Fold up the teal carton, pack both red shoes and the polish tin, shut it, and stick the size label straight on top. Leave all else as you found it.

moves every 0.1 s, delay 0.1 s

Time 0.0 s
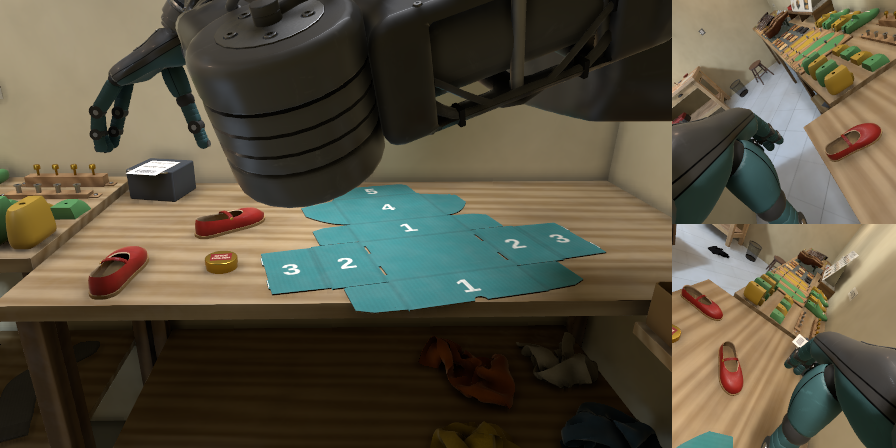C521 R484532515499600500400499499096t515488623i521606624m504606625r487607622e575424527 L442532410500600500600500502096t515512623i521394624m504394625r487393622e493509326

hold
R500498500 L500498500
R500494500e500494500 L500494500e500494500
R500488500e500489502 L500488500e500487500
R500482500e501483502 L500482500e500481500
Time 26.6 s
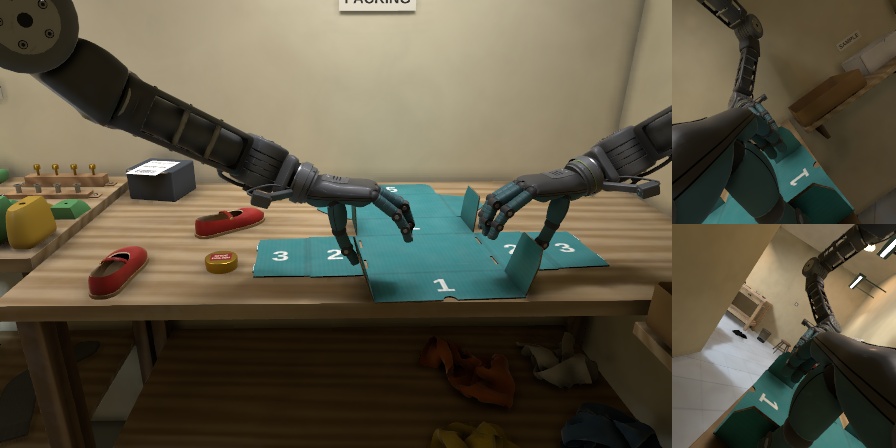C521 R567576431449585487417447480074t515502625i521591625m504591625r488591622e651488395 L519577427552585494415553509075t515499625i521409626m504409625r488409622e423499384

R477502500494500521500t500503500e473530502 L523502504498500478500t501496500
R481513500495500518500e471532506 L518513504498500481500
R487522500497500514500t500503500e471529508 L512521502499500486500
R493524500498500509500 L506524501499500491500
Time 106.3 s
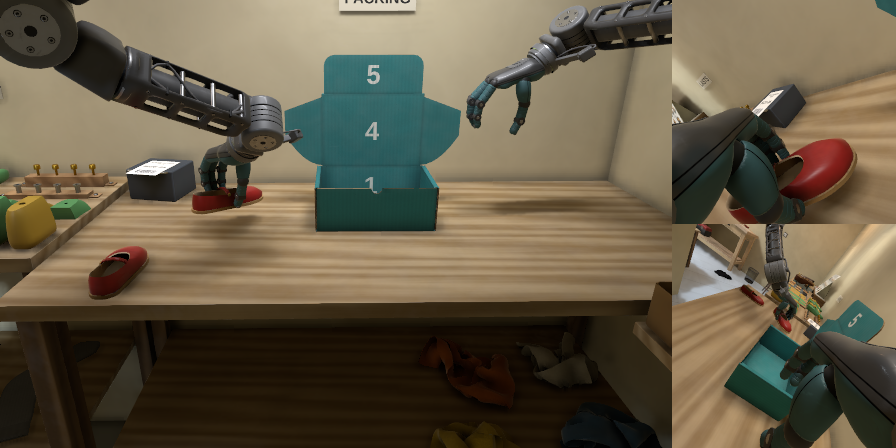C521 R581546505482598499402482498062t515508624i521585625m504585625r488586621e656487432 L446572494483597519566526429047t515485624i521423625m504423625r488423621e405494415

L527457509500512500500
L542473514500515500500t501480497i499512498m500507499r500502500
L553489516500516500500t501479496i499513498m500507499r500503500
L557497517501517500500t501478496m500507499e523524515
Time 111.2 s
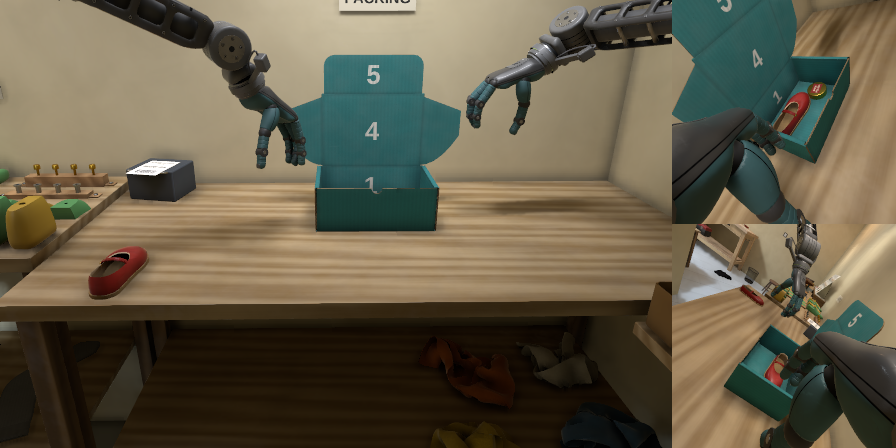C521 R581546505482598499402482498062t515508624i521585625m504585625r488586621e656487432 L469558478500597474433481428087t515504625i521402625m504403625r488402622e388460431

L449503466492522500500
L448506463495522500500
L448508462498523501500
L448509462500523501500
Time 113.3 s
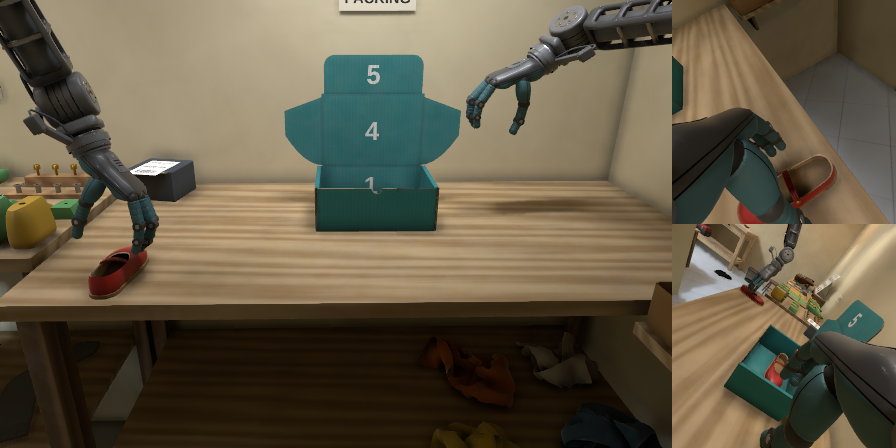C521 R581546505482598499402482498062t515508624i521585625m504585625r488586621e656487432 L409581437474595483403475506079t515501625i521407625m504407625r488407622e385448422

L499523500i500505500m500505500r500505500
L500520500t500496500i500505500m500505500r500505500
L500512500t500494500i500505500m500505500r500505500
Lt500494500i500505500m500505500r500505500
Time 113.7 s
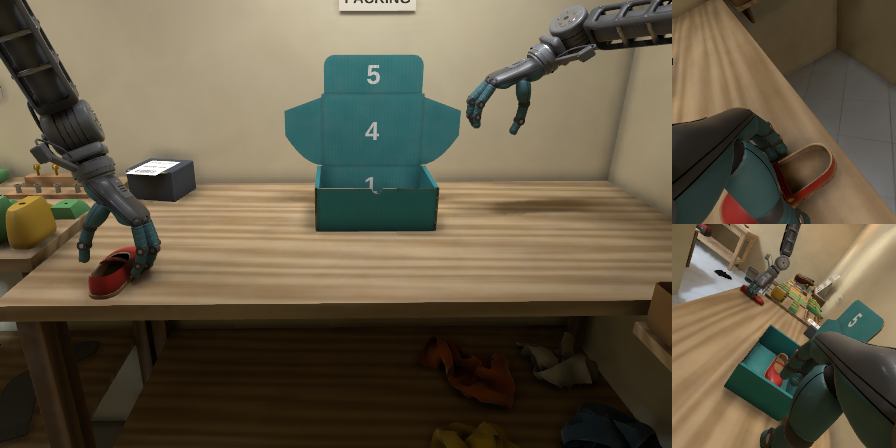C521 R581546505482598499402482498062t515508624i521585625m504585625r488586621e656487432 L409590437474595483403475507069t515497624i521413625m504413625r488413622e386455424

Lt500495500i500505500m500505500r500505500
Lt500495500i500505500m500505500r500505500
Lt500495500i500505500m500505500r500505500
Lt500495500i500505500m500505500r500505500
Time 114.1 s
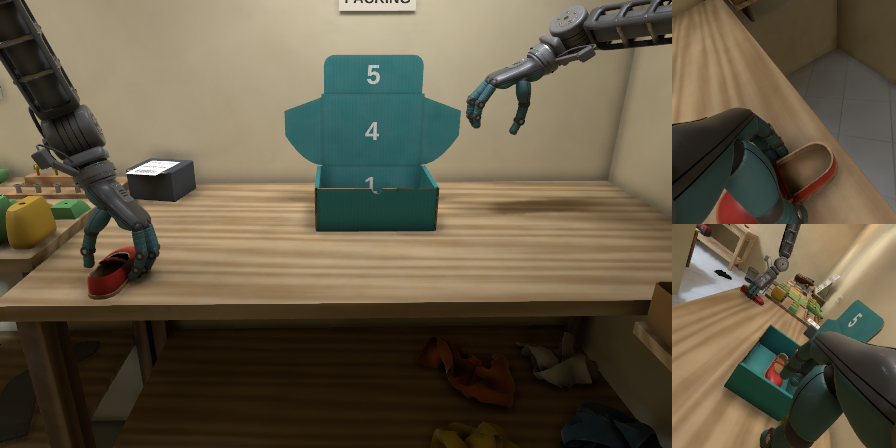C521 R581546505482598499402482498062t515508624i521585625m504585625r488586621e656487432 L409591437474595483403475507056t515490624i521419625m504419625r488419622e386455424

Lt500495500i500505500m500505500r500505500
Lt499500500i500505500m500505500r500505500
Lt500501500i500505500m500499500r499500500
Li500505500r500499500
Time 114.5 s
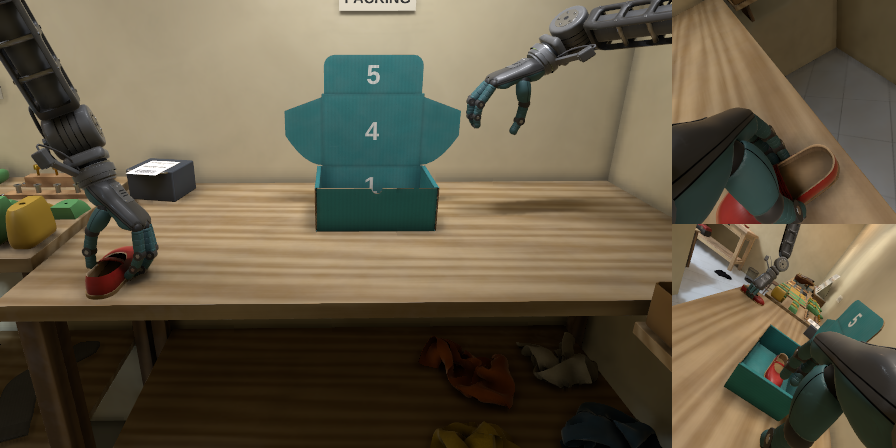C521 R581546505482598499402482498062t515508624i521585625m504585625r488586621e656487432 L409591437474595483403475507050t515489624i521425625m504424625r488424622e386455424

Lt500498500i500501500m500501500r500501500
Lt500488499i500504499m500505499
L500497500t501479498i500508498m500507499r500503499
L500487500t502475496i500513497m500507498r500504499
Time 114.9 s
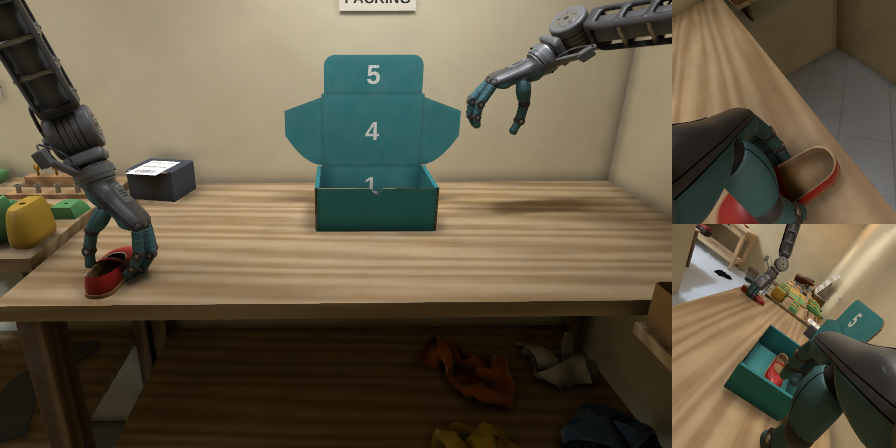C521 R581546505482598499402482498062t515508624i521585625m504585625r488586621e656487432 L409591437474595483403475507047t515488624i521426625m504425625r487424622e386455424

L500474500500499500500t501477496
L499459501500496500500t501477496i500516497m500509499
L501449502500492500500
L508445505499488500500r500503500
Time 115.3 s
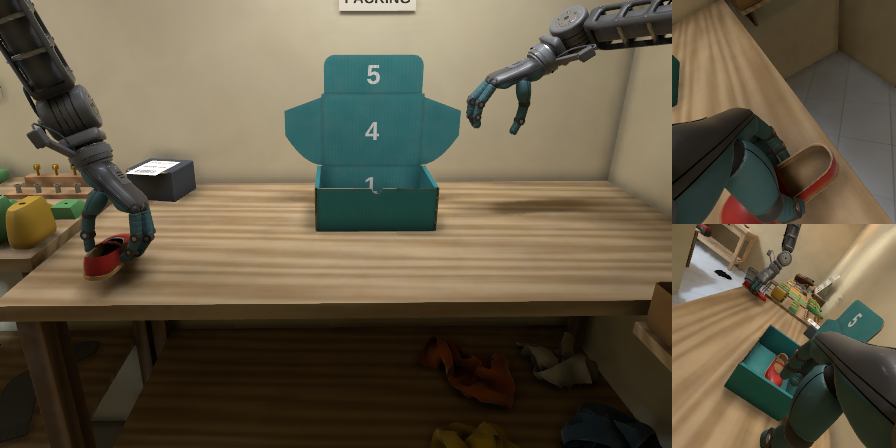C521 R581546505482598499402482498062t515508624i521585625m504585625r488586621e656487432 L409577437474595482403474503042t515484624i521428625m504426625r487426621e385440420

L518449511499484500500i499514497m500507498r500503500e503460482
L532465520500481499500e503479490
L544482526500480499500
L551493529500480499500
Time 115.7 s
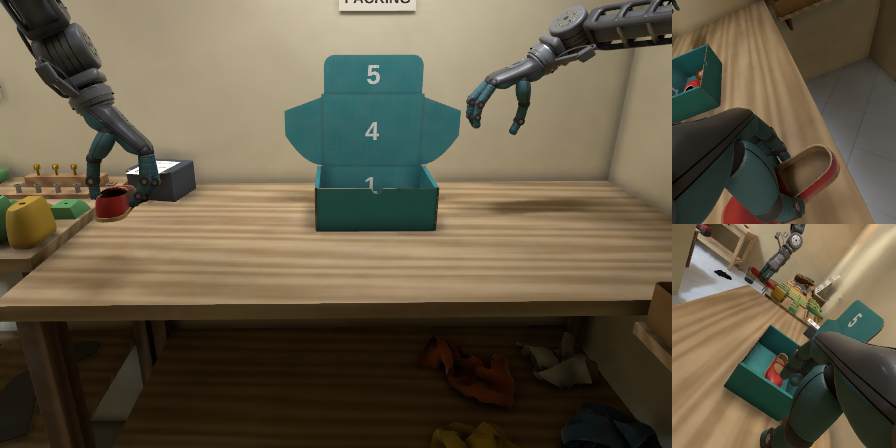C521 R581546505482598499402482498062t515508624i521585625m504585625r488586621e656487432 L419559442480595476405475480041t515484624i521429625m504427626r487427621e385430416

L553498531500480500500m500506498r500503500
L553501530500480500500
L553501531500480499500
L553500530500480499500
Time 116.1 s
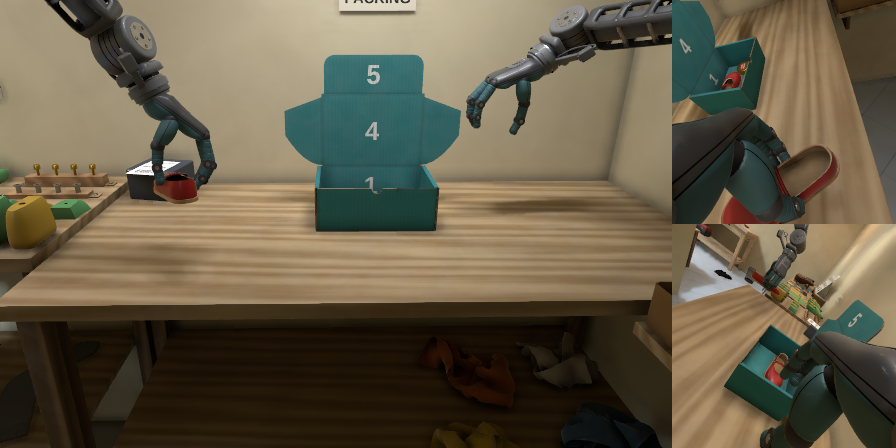C521 R581546505482598499402482498062t515508624i521585625m504585625r488586621e656487432 L441559454487595471415474454041t515484624i521429625m504428625r487428622e385440421

L552500530500480500500r501504499
L552501530500480500500
L552501530500480500500
L552500531500480500500
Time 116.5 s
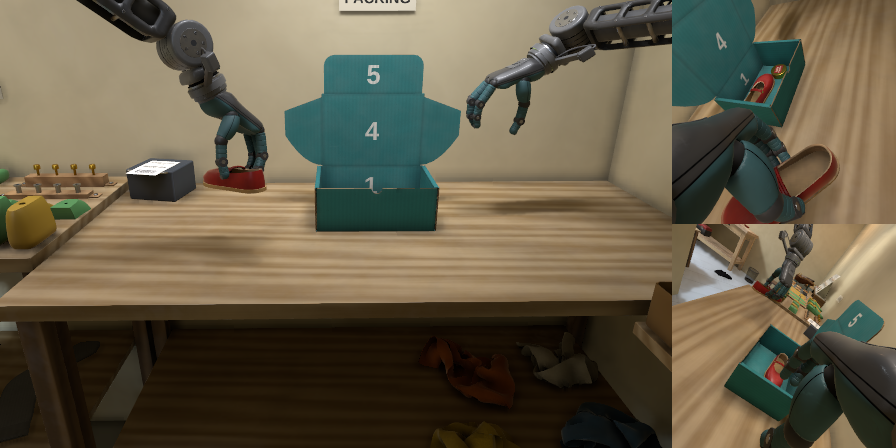C521 R581546505482598499402482498062t515508624i521585625m504585625r488586621e656487432 L464559467496595469431475432041t516484624i521429625m504428625r488428622e387458428

L551500531500480500500e518547523
L551501530500480500500t500477495r500503500e523548524
L552501530500480500500e529550524
L552501529500480500500e535551523
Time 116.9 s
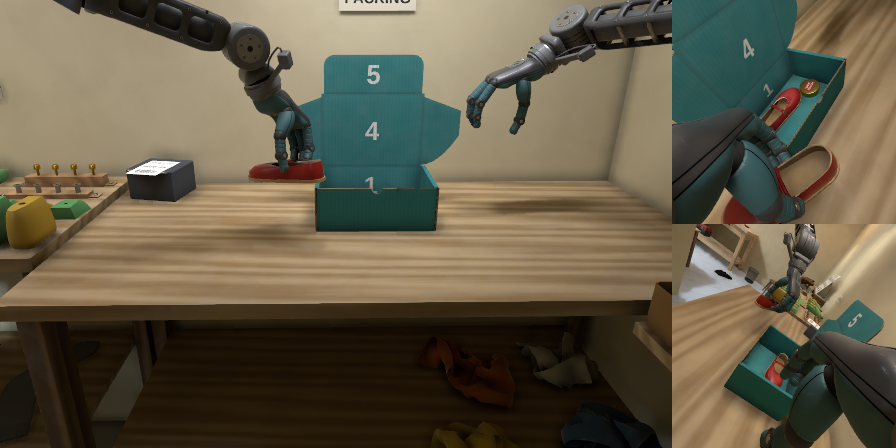C521 R581546505482598499402482498062t515508624i521585625m504585625r488586621e655487432 L486559479505595469454474415041t515484624i521429625m504428625r488428622e397479438

L551500530501480500500e540548522
L547501527501482500500e542542520
L544500525500484500500e542535519
L541500523500485500500e543530517
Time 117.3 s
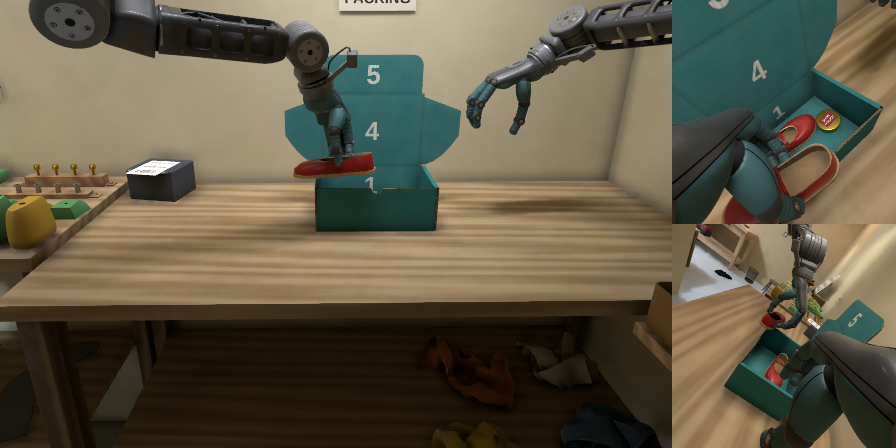C521 R581546505482598499402482498062t515508624i521585625m504585625r488586621e656487432 L508560491514595472479475405041t515484624i521429625m504428625r488428622e414497446

L538500521501486500500e541524515
L524501513501491500500
hold
hold
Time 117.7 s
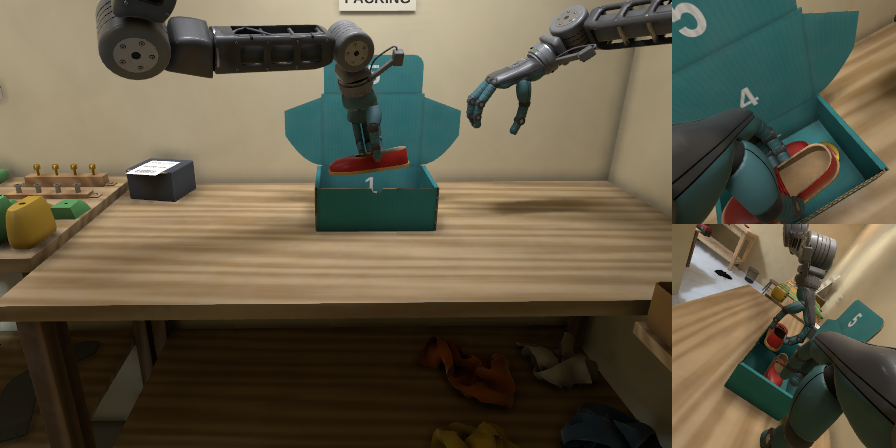C521 R581546505482598499402482498062t515508624i521585625m504585625r488586621e656487432 L521560498518595475495475403041t515484624i521429625m504428625r488428622e426503450

hold
L499514500
L498530501
L497542500
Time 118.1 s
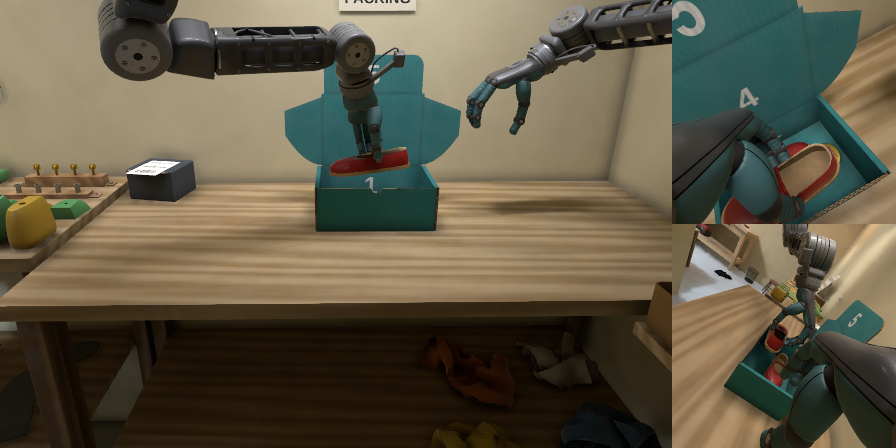C521 R581546505482598499402482498062t515508624i521585625m504585625r488586621e656487432 L520564499518595475495475403041t515484624i521429625m504428625r488428622e426504449

L497546501
L496543500e507507496
L497534500e507505498
L498525501e506504499
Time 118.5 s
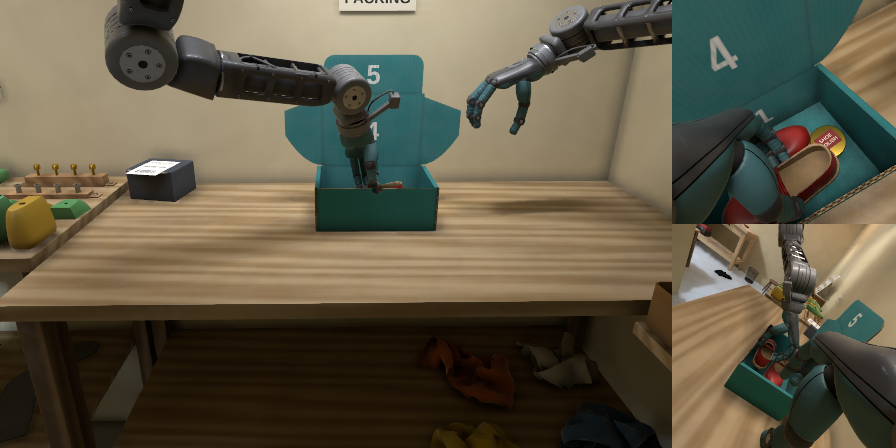C521 R581546505482598499402482498062t515508624i521585625m504585625r488586621e656487432 L519582499518595475495475403041t515484624i521429625m504428625r488428622e429507447

L499519500
L498513499
Lt501477496i500512497r500504499
hold
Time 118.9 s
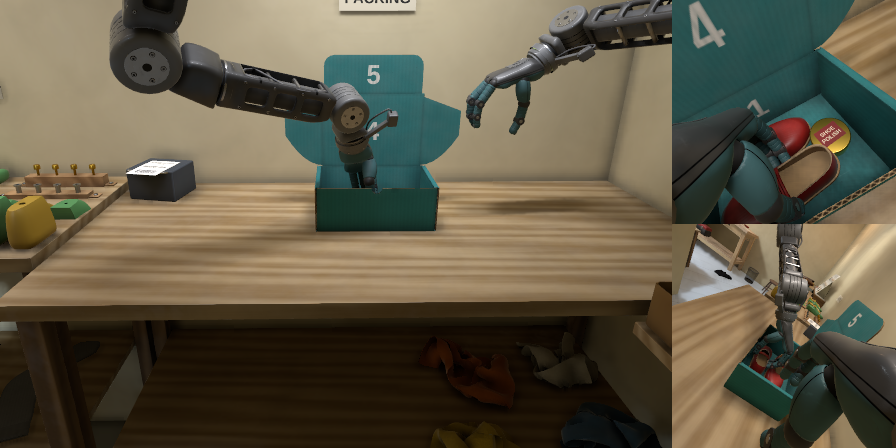C521 R581546505482598499402482498062t515508624i521585625m504585625r488586621e656487432 L519587500519596477495478403040t515485624i521430625m504429625r488429622e431508446

hold
L498509496t501482497i500508498m500503499r500503499
L498508497t500494500i500503500m500501500r500501500
L498508498t499501500i500499500m500498500r500498500
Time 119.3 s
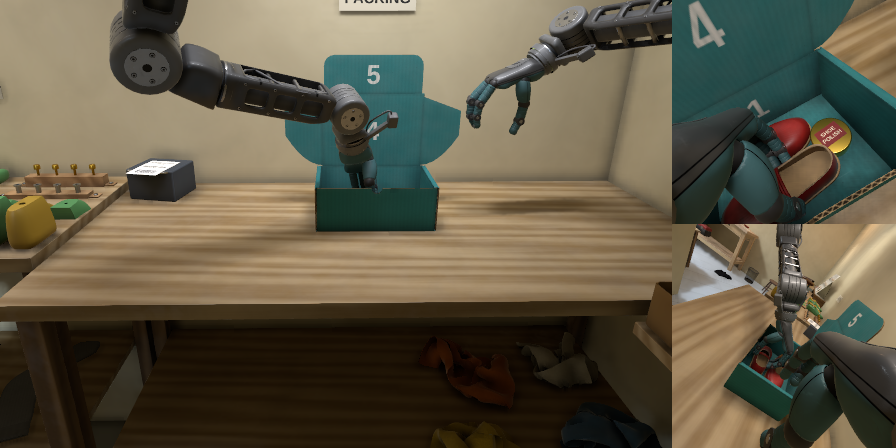C521 R581546505482598499402482498062t515508624i521585625m504585625r488586621e656487432 L519587500519596478495479402041t517486625i521430625m505430624r487430621e431508446

L498506498t499502500i500496500m500496500r500496500
L498494498t499503500i500494500m500492501r500494500
L498478499t499510499i500482500m499484502r500480500
L499461503t499509499i500485500m499481501r500484500
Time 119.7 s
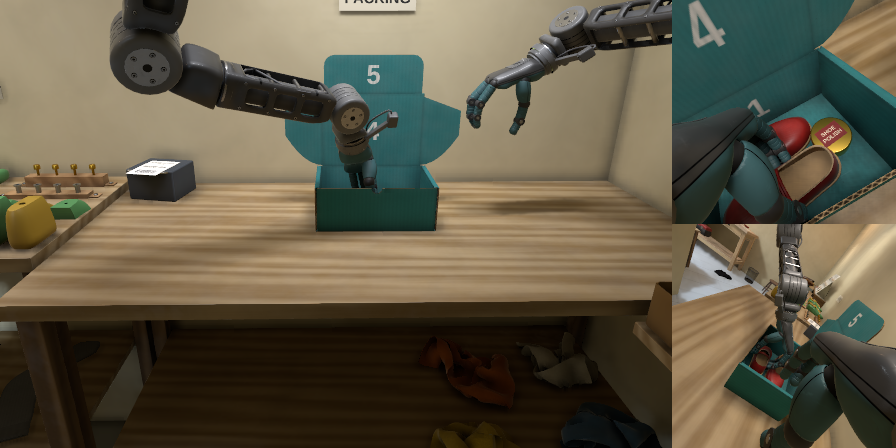C521 R581546505482598499402482498062t515508624i521585625m504585625r488586621e656487432 L518585500518595476495477403051t516490625i521425625m505425625r487425622e429507447

L499451503t499504499m499489500
L500447501500499500500i500498500m500496500r500498500e488488509
L499445501503499501500t500498500m500501500e488488509
L497442499508499502500e489490504
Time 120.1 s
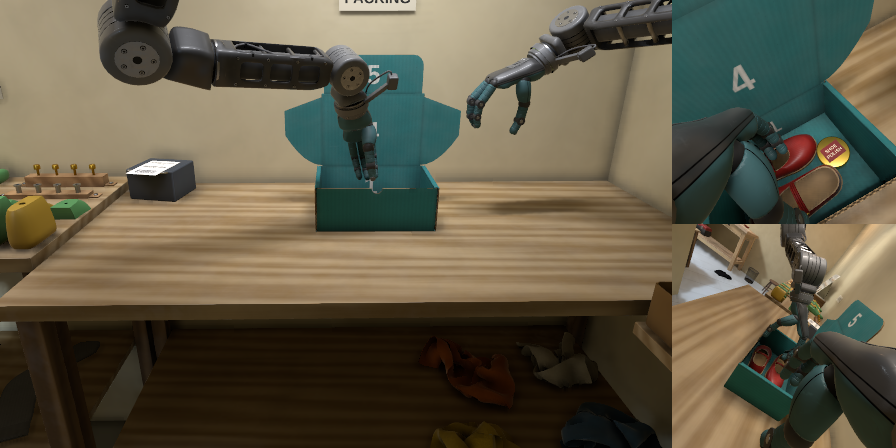C521 R581546505482598499402482498062t515508624i521585625m504585625r488586621e656487432 L518564501519595476496477403070t515496624i521412626m504411625r487411622e424503450

L496440496513498502500e489492501
L496440494515497502500e491493501
L495442495516497503500e494495502
L496451496514498503500e497496503
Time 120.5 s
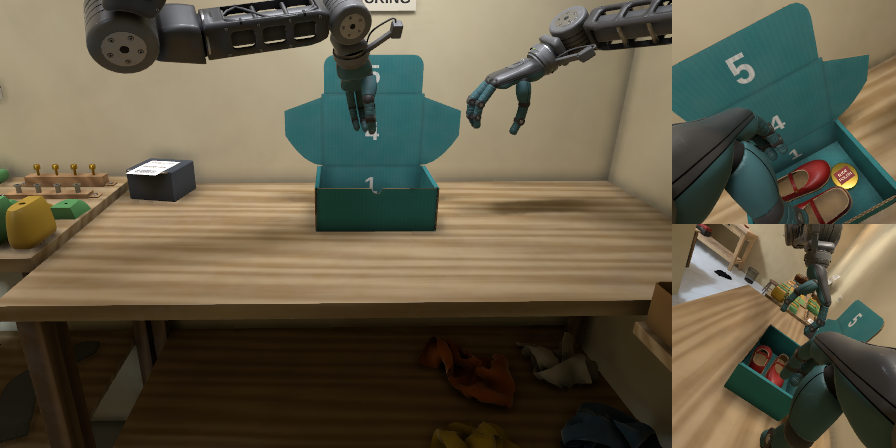C521 R581546505482598499402482498062t515508624i521585625m504585625r488586621e656487432 L516539500516599496499496400068t515495624i521412626m504412625r487411622e420500451

L497463497511498502500e499497504
L498480499506499501500e500499503
L499493500
L500500500
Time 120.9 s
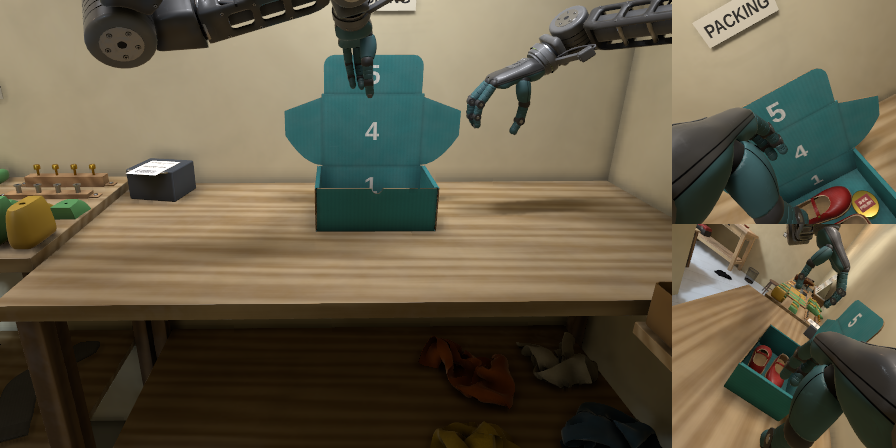C521 R581546505482598499402482498062t515508624i521585625m504585625r488586621e656487432 L515526499514599509502509400068t515495624i521412626m504412625r487411622e420499452

hold
hold
hold
L499494506t500493501i500504500m500505500r500505500
L498487512499500500500
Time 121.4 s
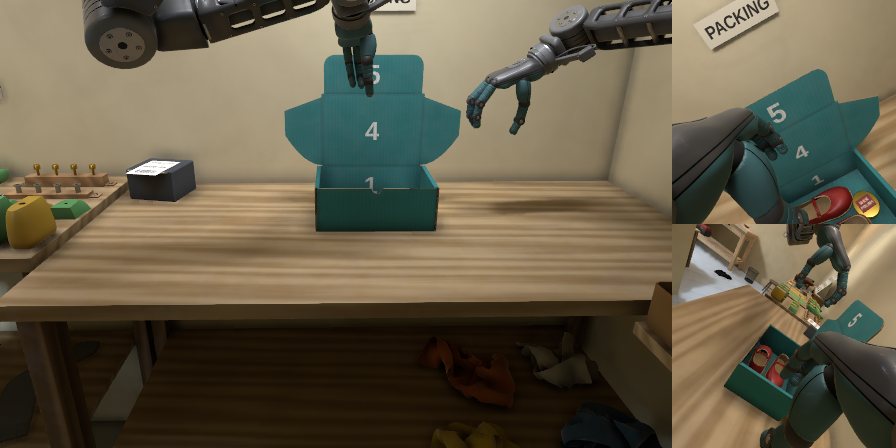C521 R581546505482598499402482498062t515508624i521585625m504585625r488586621e656487432 L515526499514599509501509400068t515495624i521412626m504412625r487411622e420499452

L497480518498501500500t500494500i500504500m500505500r500505500
L496477522497501500500t500496500i500504500m500505500r500505500
L495472526497501500500t500497500i500504500m500505500r500505500
L495470528497501500500t500496500i500505500m500505500r500505500
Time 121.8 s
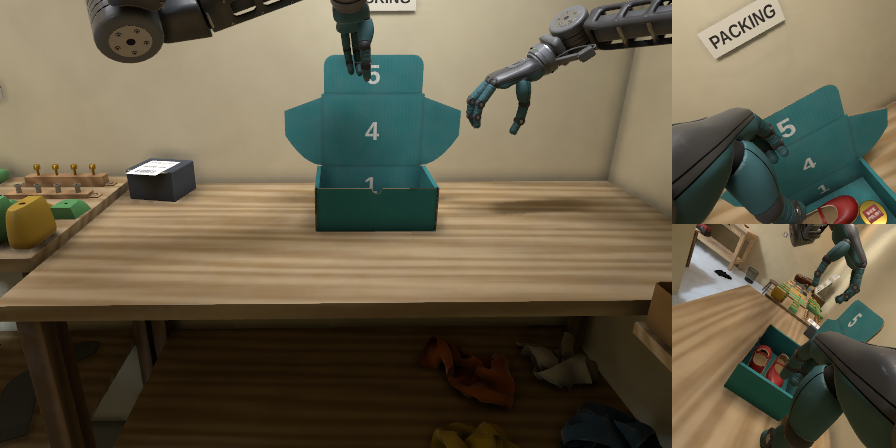C521 R581546505482598499402482498062t515508624i521585625m504585625r488586621e656487432 L513517507514599506501506400054t515487624i521418626m504419625r487418622e422496459

L495471528i500505500m500505500r500505500
L495476528498500500500t500496500i500505500m500505500r500505500e504487520
L497486526498500500500t500496500i500506500m500505500r500505500
L498496525t500496500i500506500m500505500r500505500
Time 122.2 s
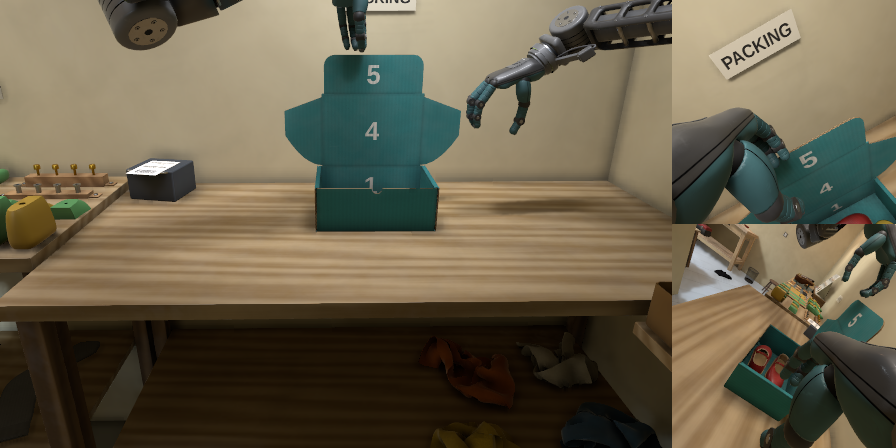C521 R581546505482598499402482498062t515508624i521585625m504585625r488586621e656487432 L512506519514599502500502400044t515483625i521424626m504425625r488424622e424491467

L499505521t500496500i500506500m500505500r500505500
L499510517t500496500i500506500m500505500r500505500
L500514510t500495500i500506500m500505500r500505500
L500516504t500495500i500506500m500505500r500505500
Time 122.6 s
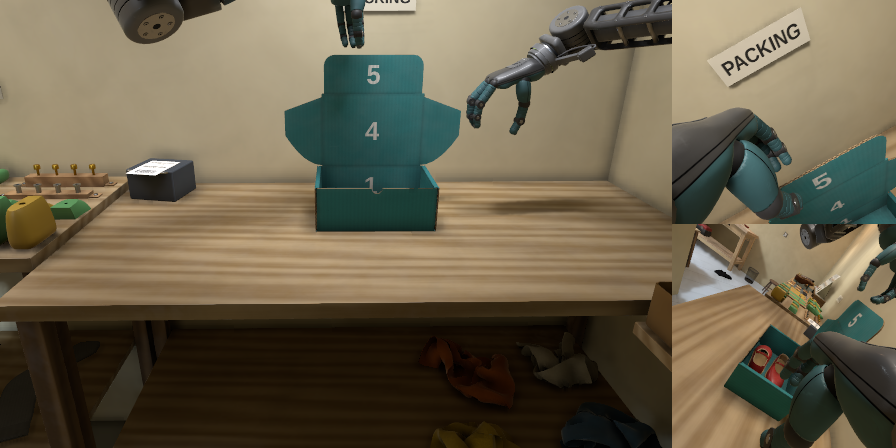C521 R581546505482598499402482498062t515508624i521585625m504585625r488586621e656487432 L511508527514599501500501400032t515478625i521432626m504432625r488431622e425491467

L500516500t500495500i500506500m500505500r500505500
L500516500t500495500i500506500m500505500r500505500
L500516500t500495500i500506500m500505500r500505500
L500514500t500495500i500507500m500505500r500505500
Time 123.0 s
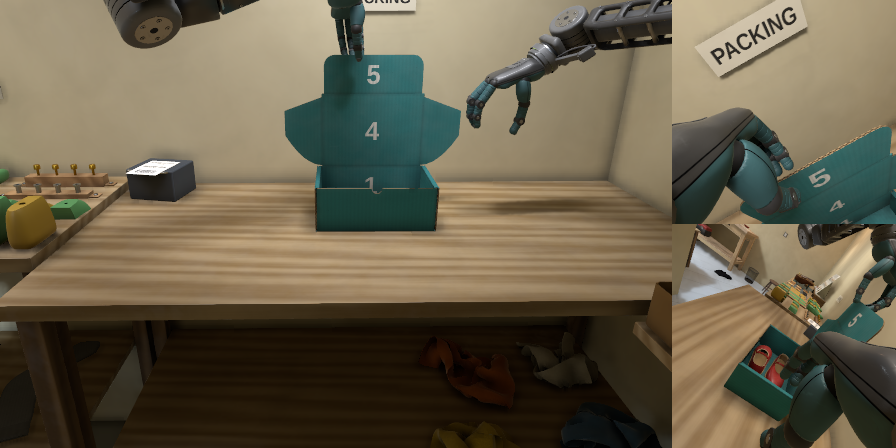C521 R581546505482598499402482498062t515508624i521585625m504585625r488586621e656487432 L511515528514599501500502400019t515472625i521439626m504438625r488437622e424493465

L500509500t500495500i500507500m500505500r500505500
Lt500495500i500507500m500505500r500506500
Lt500494500i500505499m500505500r500506500
Lt500494500m500505500r500506500
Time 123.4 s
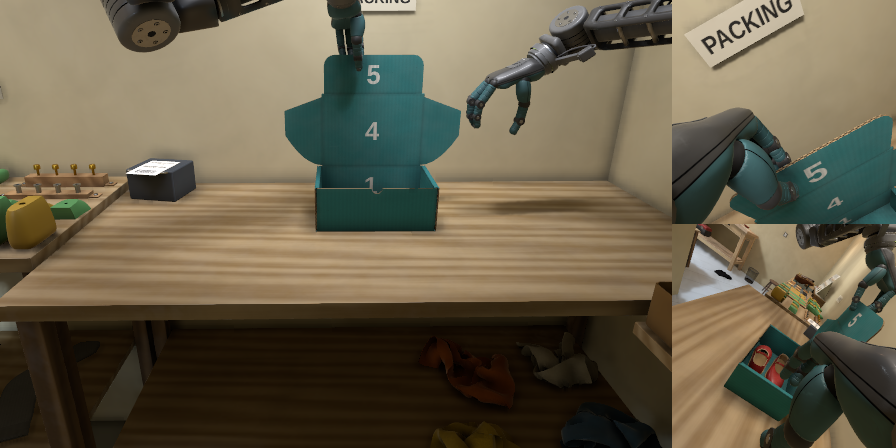C521 R581546505482598499402482498062t515508624i521585625m504585625r488586621e656487432 L511518528514599502500502400006t515466625i521447626m504444626r487444622e424494464

Lt500494500m500505500
L500500498502500500500t500493498i499506498m500501499r500506500
L500501490512500501500t502481492i498514495m500504497
L500503480523500501500t504470484i498520490m500508494r501506497
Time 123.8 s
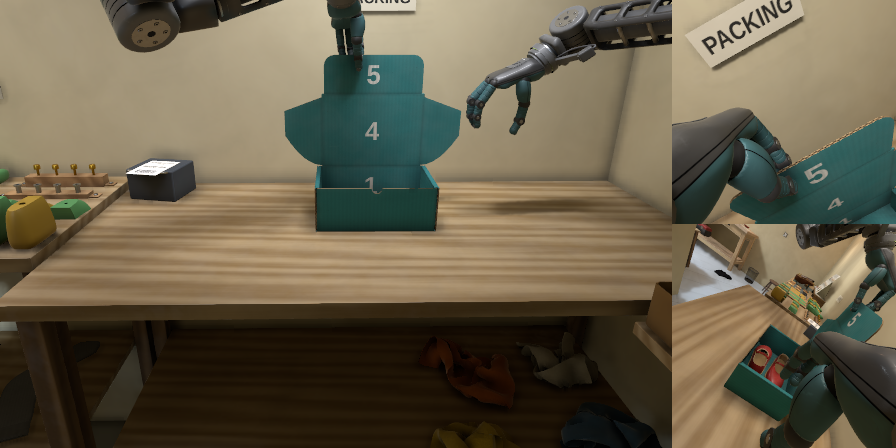C521 R581546505482598499402482498062t515508624i521585625m504585625r488586621e656487432 L511518527514599505500505400000t515463625i521449626m504448625r487449623e423494462

L500505475529500500500t504467482i498521489r502508496e482507467
L500506476531500499500t504467483i499522489m501508496e484507465
L500508479531500500500r501506497e489508466
L500510479531500500500e494510468
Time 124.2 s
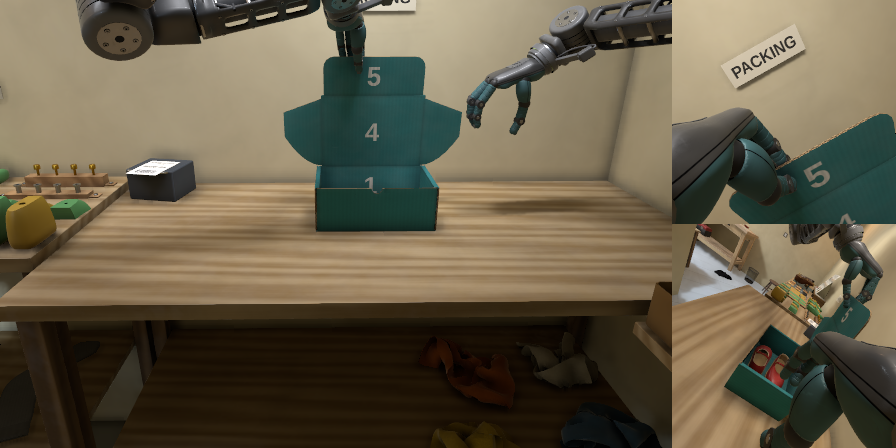C521 R581546505482598499402482498062t515508624i521585625m504585625r488586621e656487432 L511519520514588545500545411000t516461624i521449626m504449624r488450622e416497448

L500513480531500500500e498510472
L500515482532500500500e502510478
L500518485532500500500e507510485
L500520487531500500500e513512492
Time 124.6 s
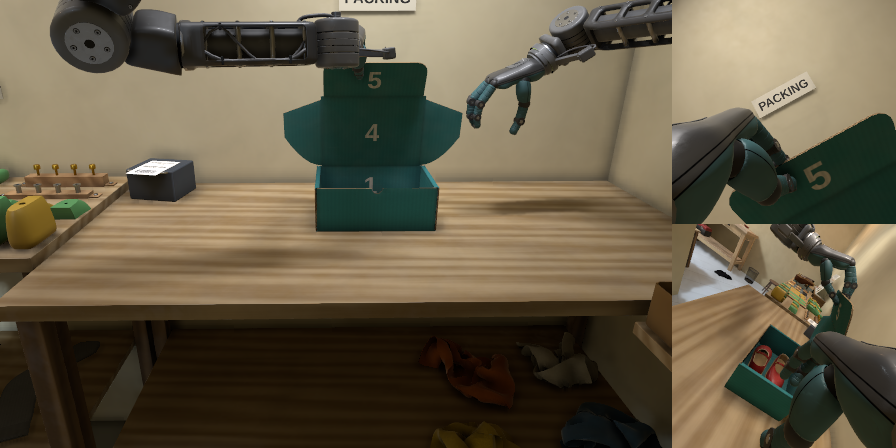C521 R581546505482598499402482498062t515508624i521585625m504585625r488586621e656487432 L511521513514560579500580440000t516461624i521449626m505449624r487450622e416501439

L500521489531500500500e518514498
L500521491530500500500e521514503
L500515494519500500500t503469484i497524488m500508496r502508496
hold
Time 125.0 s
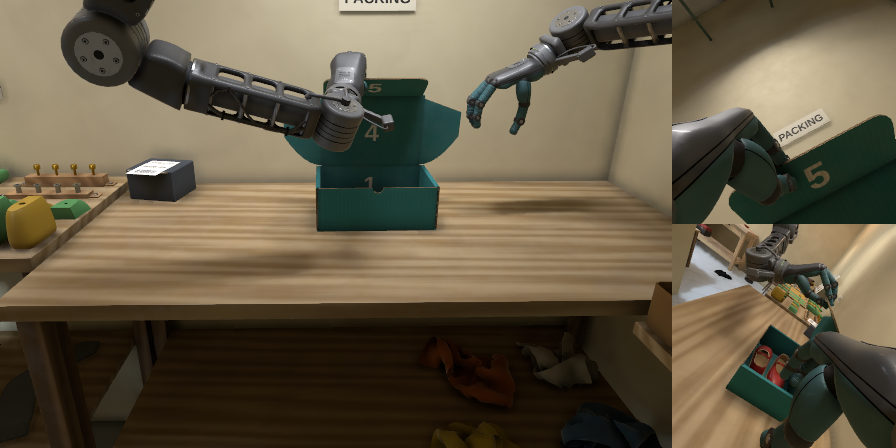C521 R581546505482598499402482498062t515508624i521585625m504585625r488586621e656487432 L511527509514521597499598479000t516461623i521449626m504449624r487449622e423506439

hold
hold
Rt500495500i500505500m500505500r500505500 L500508500501500500500t502476490i497518492m501506498r501505497
L500515498502500500500t500491497i499506498m500502499r500502499
